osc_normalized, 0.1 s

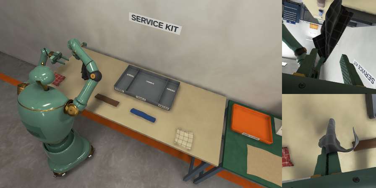R 510 -107 334, 26 -1 -97, 0 -100 1, 2. L 515 111 249, 0 -98 -18, 100 0 0, 48. Base. Camera -358 -900 1287, 60 17 -78, 35 -93 7

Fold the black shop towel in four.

[0.000, 0.000, 0.000, 0.000, 0.000, 0.000, 0.99, 0.000, 0.000, 0.000, 0.000, 0.000, 0.000, 0.14, -0.001, -0.002, -0.001]
